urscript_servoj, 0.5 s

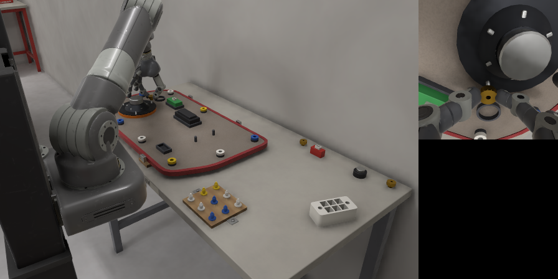R joints -39 54 35 69 -53 65 -67, 452 623 943, 11 15 -98, -60 80 5, 17, tips 0 -21 175, 30 94 176, 0 19 177, -30 94 176. Torso joints 761. Base. Camera -54 -757 1516, 43 76 -48, 86 -51 -2
servoj([-0.6831, 0.9458, 0.6048, 1.2062, -0.9244, 1.1364, -1.1670])
rq_move(227)
set_thumb([0.000, -0.021, 0.175])
set_index([0.030, 0.094, 0.176])
set_middle([0.000, 0.019, 0.177])
set_ring([-0.030, 0.094, 0.176])
set_torso([0.761])
set_base([0.000, 0.000, 0.0000])

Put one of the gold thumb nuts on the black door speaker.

servoj([-0.6834, 0.9577, 0.6009, 1.2153, -0.9247, 1.1122, -1.1534])
rq_move(251)
set_thumb([0.000, -0.003, 0.168])
set_middle([0.000, -0.007, 0.165])
set_base([0.000, 0.000, -0.0006])
